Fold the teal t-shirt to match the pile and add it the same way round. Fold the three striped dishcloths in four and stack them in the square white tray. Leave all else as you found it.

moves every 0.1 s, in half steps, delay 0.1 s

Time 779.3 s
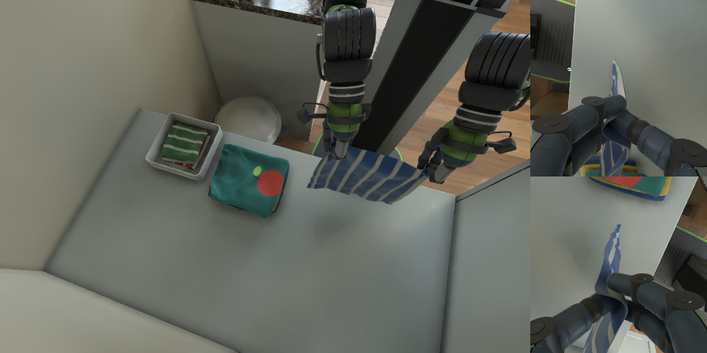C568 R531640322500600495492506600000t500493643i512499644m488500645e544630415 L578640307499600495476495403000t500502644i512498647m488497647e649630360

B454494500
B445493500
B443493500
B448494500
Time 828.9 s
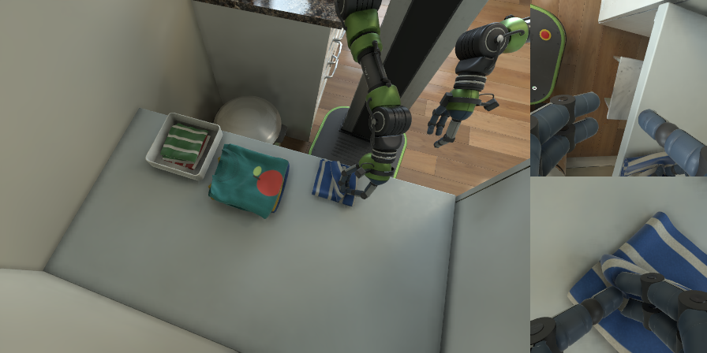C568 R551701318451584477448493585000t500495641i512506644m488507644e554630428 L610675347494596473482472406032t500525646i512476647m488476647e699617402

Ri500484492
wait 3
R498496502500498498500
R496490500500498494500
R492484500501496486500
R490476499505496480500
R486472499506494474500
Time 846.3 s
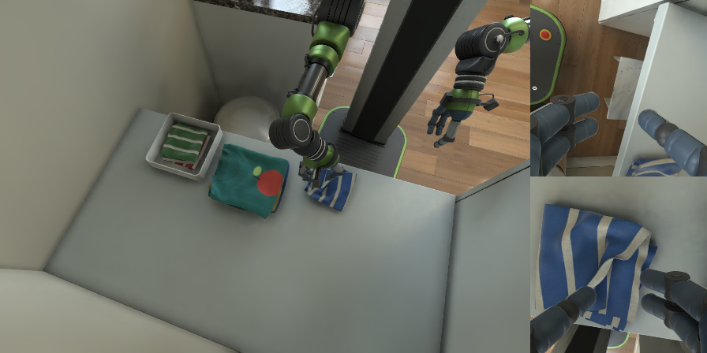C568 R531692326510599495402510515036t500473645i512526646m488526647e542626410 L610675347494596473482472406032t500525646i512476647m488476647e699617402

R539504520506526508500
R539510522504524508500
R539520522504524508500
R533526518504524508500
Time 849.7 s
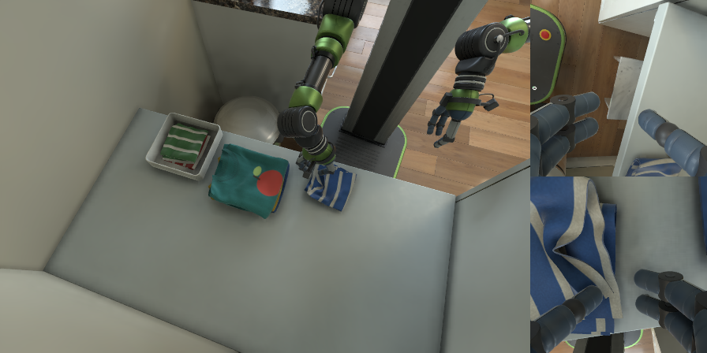C568 R528703335500600500409500541026t500478645i512521647m488521646e546629420 L610675347494596473482472406032t500525646i512476647m488476647e699617402

R504500508
R505500512
R505498512
R505498514
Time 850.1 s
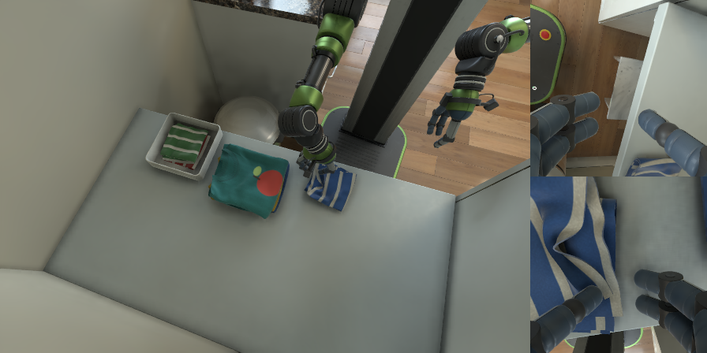C568 R529703336500600500409500541026t500478645i512521647m488521646e546629421 L610675347494596473482472406032t500525646i512476647m488476647e699617402

R505498514
R505500512
hold
R502500506
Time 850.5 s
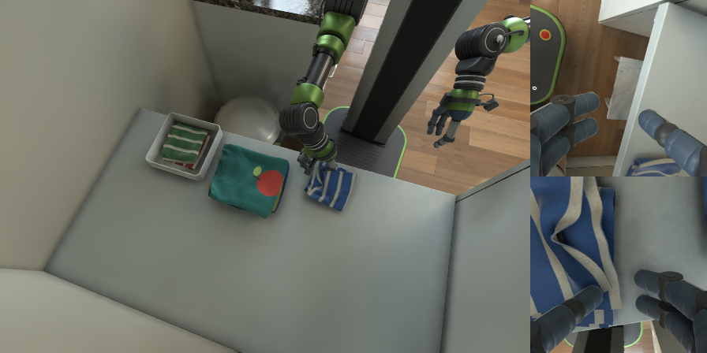C568 R529703338500600500409500541026t500478645i512521647m488521646e547630423 L610675347494596473482472406032t500525646i512476647m488476647e699617402

hold
hold
hold
R504498504498494498500
R506496508498488496500
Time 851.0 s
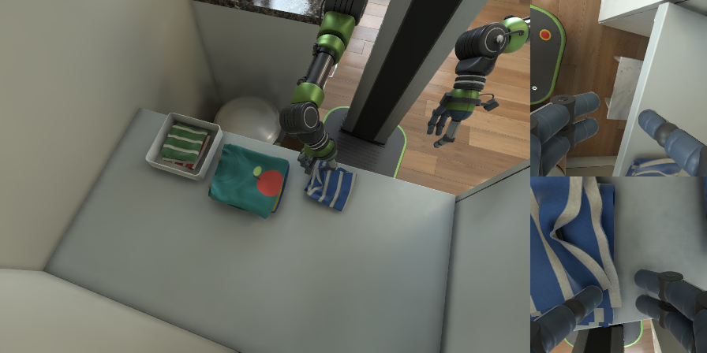C568 R530703338500600500409500541026t500478645i512521647m488521646e547630423 L610675347494596473482472406032t500525646i512476647m488476647e699617402

R509498510498482494500
R509500510498478494500
R506504506498482494500
R504506504498486496500
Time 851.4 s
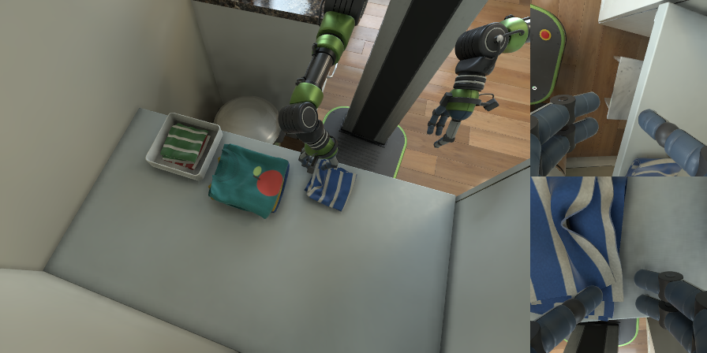C568 R531703339502600499405503532026t500478645i512521647m488521646e547630423 L610675347494596473482472406032t500525646i512476647m488476647e699617402

R502508502
R500506502500496498500
R500504502
hold
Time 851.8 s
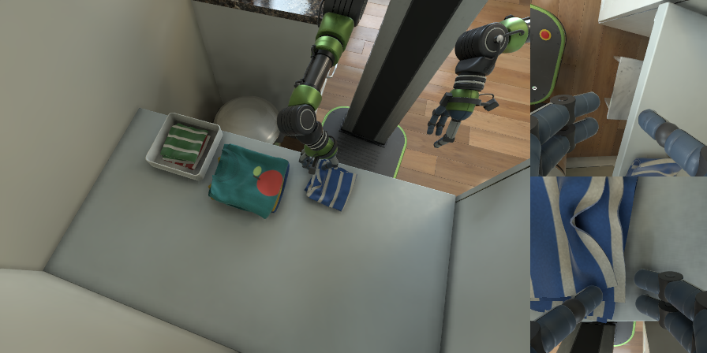C568 R531704339504600498404504528026t500478645i512521647m488521646e546629422 L610675347494596473482472406032t500525646i512476647m488476647e699617402

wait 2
R502500502500500498500t500502500i500498500m500499500
R504502502500500496500t500508497i500494498m500494498
R504502502498500494500t500501500i500499500m500499500
R504500500t500509497i500493498m500493498
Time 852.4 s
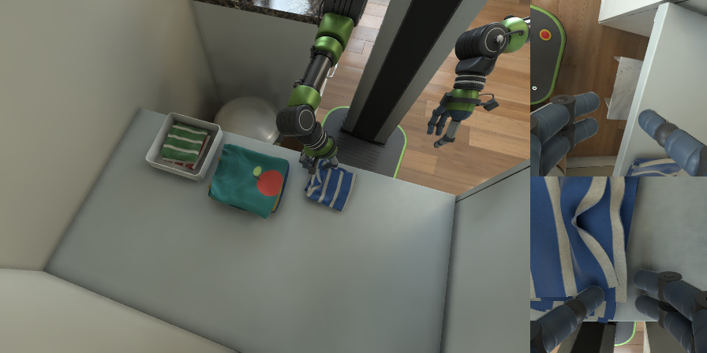C568 R531704339505600498404506528022t500481645i512519646m488520646e546629422 L610675347494596473482472406032t500525646i512476647m488476647e699617402

R506498500500500500500t500500502i500499501m500499501
R508498500502500506500t500501502i500497501m500497501
R510498499505500512500t500500502i500498501m500498501
R510498499505500518500t500503501i500496501m500496501
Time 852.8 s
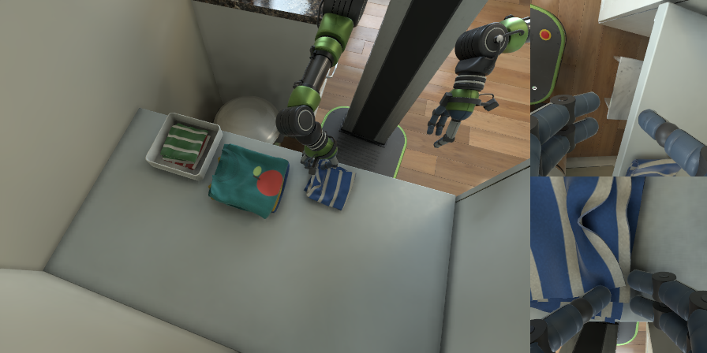C568 R532704339506600498404506528014t500485645i512516646m488516646e546629422 L610675347494596473482472406032t500525646i512476647m488476647e699617402

R510498499505500524500t500501500i500498500m500498500
R510498499508500528500t500511495i500490496m500491496
R512498499508500528500t500522488i500481491m500482492
R510498499507500526500t500526485i500478489m500479490
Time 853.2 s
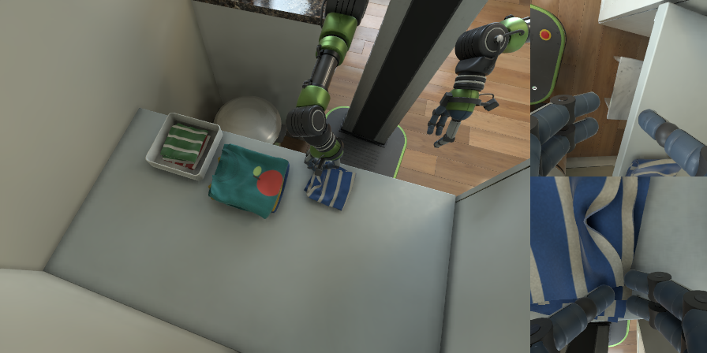C568 R533704339496600501404495528005t500489644i512512646m488512646e548630422 L610675347494596473482472406032t500525646i512476647m488476647e699617402

R508498500t500518489i500484492
R504498500t500515491i500486493
R502498502500500504500t500490507i500505504m500505504
Rt500492507i500503504m500503504
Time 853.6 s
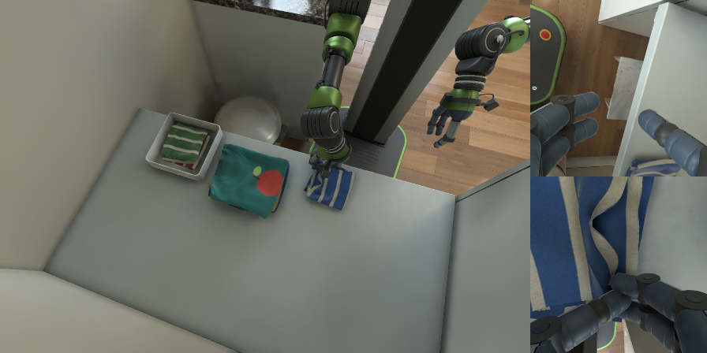C568 R534704339485599505405484528000t500501639i512503642m488503642e549630423 L610675347494596473482472406032t500525646i512476647m488476647e699617402

R500498502t500494505i500501503
Rt500500502i500497501m500498501
Rt500503501i500496500m500496500
R500498502t500503501i500495500m500495500
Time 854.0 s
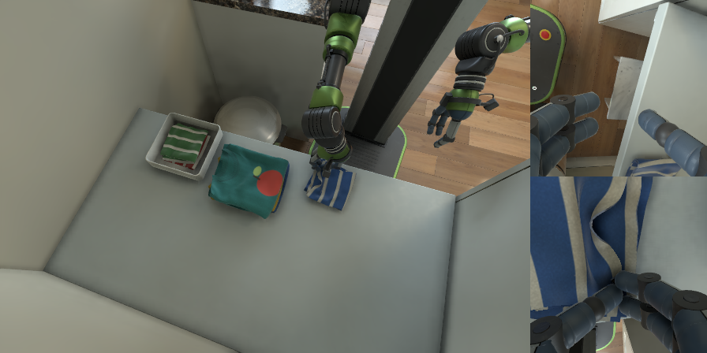C568 R534704339484599505405483528000t500495645i512506647m488506646e549630423 L610675347494596473482472406032t500525646i512476647m488476647e699617402

Rt500504500m500495500
R500498502t500507496i500493497m500494497
R500496502t500519489i500483491m500484492
R500494502t500528481i500476486m500477486
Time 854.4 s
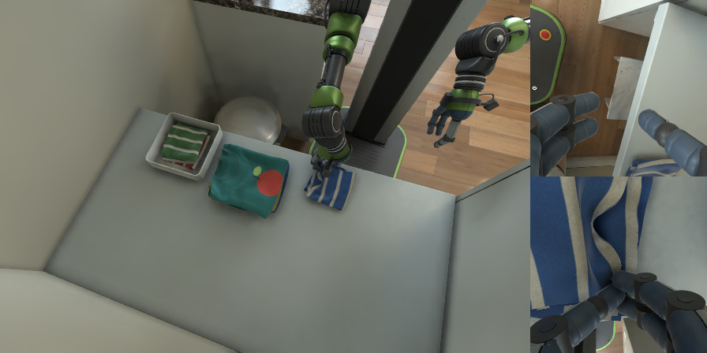C568 R534704339484599505405483528000t500497645i512503647m488504647e549630423 L610675347494596473482472406032t500525646i512476647m488476647e699617402

R500488500t500528481i500476486m500477487
R502486500m500478487
Rt500523484
hold
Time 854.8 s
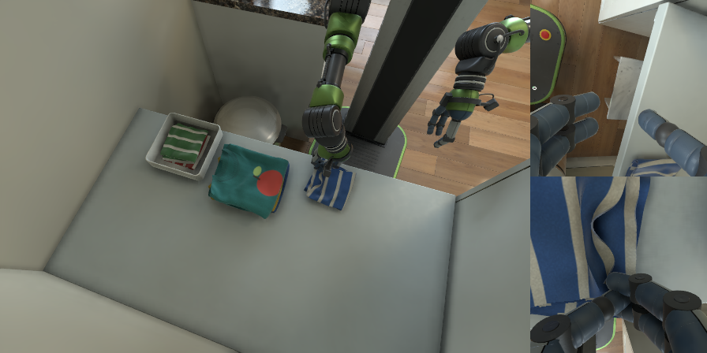C568 R534702338484599505405483528000t500502643i512499645m488500645e549630423 L610675347494596473482472406032t500525646i512476647m488476647e699617402

hold
R500498502
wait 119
R498498502
R496498504
R490498507
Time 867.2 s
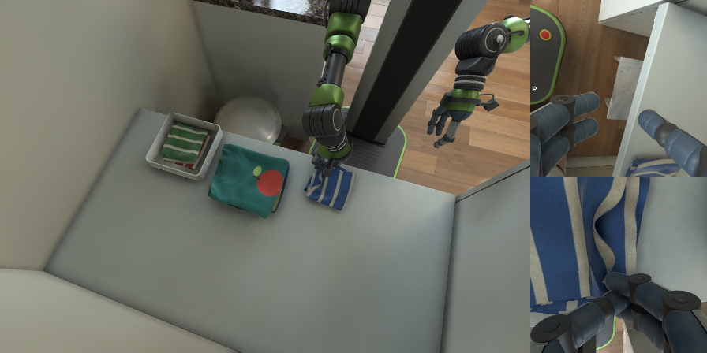C568 R535702339484599505405483528000t500503642i512498645m488499645e549630423 L610675347494596473482472406032t500525646i512476647m488476647e699617402

R486500509
R484500509500500502500
R482498509
R482496509500502502500
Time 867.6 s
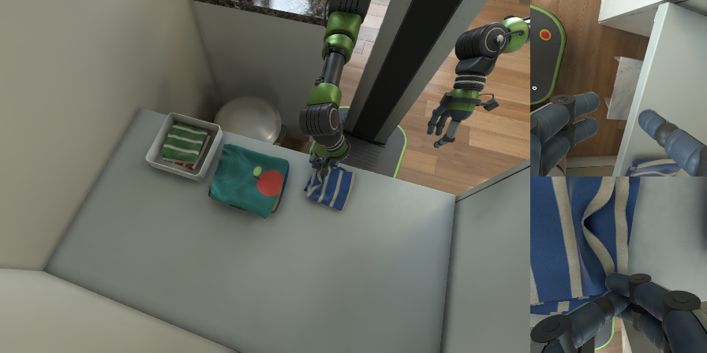C568 R533702339484599505405483528000t500503642i512498645m488499645e549630423 L610675347494596473482472406032t500525646i512476647m488476647e699617402

R483496511
R483496511500504500500t500492503i500506502m500505502
R485496511m500506502
R487494511500504498500t500492503i500506502
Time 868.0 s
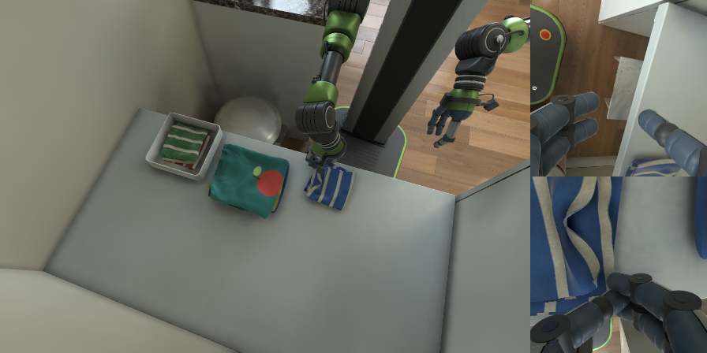C568 R530701341483598505406483529000t500500643i512501646m488501646e549630424 L610675347494596473482472406032t500525646i512476647m488476647e699617402

R489492513500506496500t500495501i500503500
R489490513498508496500
R491488513498508496500t500494501i500503501
R493490510498506496500t500495501i500503501m500502501
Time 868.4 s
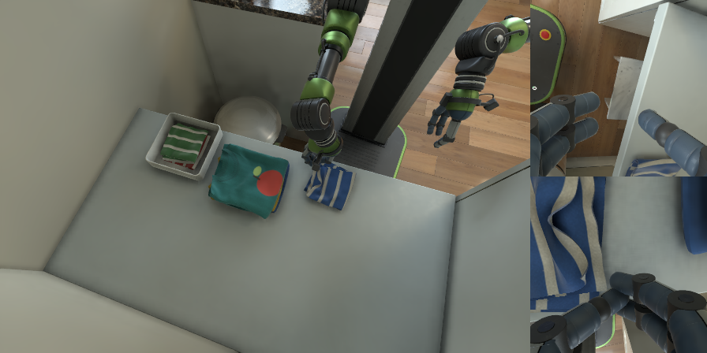C568 R528700342485599505407484532000t500500642i512502645m488502646e549630425 L610675347494596473482472406032t500525646i512476647m488476647e699617402

R494492508t500496501
R496494506500502498500
R498496504t500496501m500503501
Rt500495501i500504501
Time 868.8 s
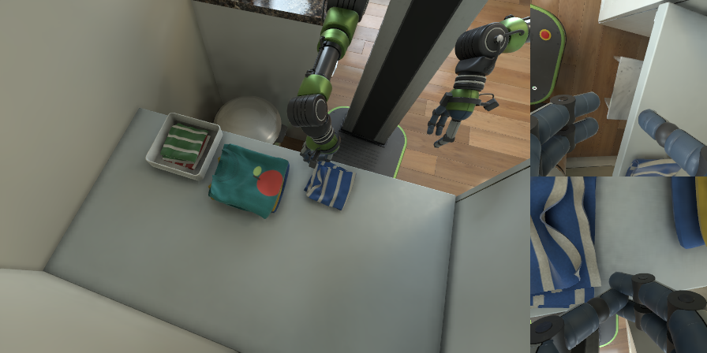C568 R527699343487599505407486534000t500499642i512501645m488502646e549630426 L610675347494596473482472406032t500525646i512476647m488476647e699617402

hold
Rm500504502
Rt500495502i500505502
Ri500506502m500505502 Lt500504500i500496500m500496500
R500498502500502500500t500490502i500510503m500509502 Lt500512500i500488500m500487500
R500498504t500483503i500517503m500516502 Lt500515500i500485500m500485500
R502496506498506498500t500479503i500521503m500520502 Li500488500m500488500
